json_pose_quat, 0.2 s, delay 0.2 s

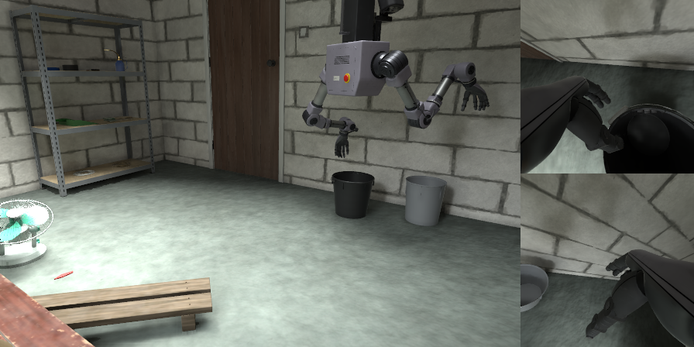R 567 -256 745, 0 0 -100, 100 0 0, 96, tips 15 -12 123, 26 105 124, 5 106 125, -16 106 122, -40 102 103. L 312 442 385, -10 -44 -89, -20 -87 45, 67, tips 15 -6 125, 24 -88 126, 5 -89 125, -15 -89 122, -37 -89 109. Base. Camera -1227 -1537 916, 39 88 -26, 91 -41 -1
{"right": {"position": [0.567, -0.256, 0.745], "rotation": [0.000, 0.707, 0.707, 0.000], "gripper": 0.096, "thumb": [0.015, -0.012, 0.123], "index": [0.026, 0.105, 0.124], "middle": [0.005, 0.106, 0.125], "ring": [-0.016, 0.106, 0.122], "little": [-0.040, 0.102, 0.103]}, "left": {"position": [0.312, 0.442, 0.385], "rotation": [0.232, 0.966, -0.112, -0.026], "gripper": 0.067, "thumb": [0.015, -0.006, 0.125], "index": [0.024, -0.088, 0.126], "middle": [0.005, -0.089, 0.125], "ring": [-0.015, -0.089, 0.122], "little": [-0.037, -0.089, 0.109]}, "base": [0.000, 0.000, 0.000]}

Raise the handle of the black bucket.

{"left": {"position": [0.305, 0.445, 0.311], "rotation": [0.254, 0.962, -0.096, -0.024], "ring": [-0.015, -0.088, 0.122]}}
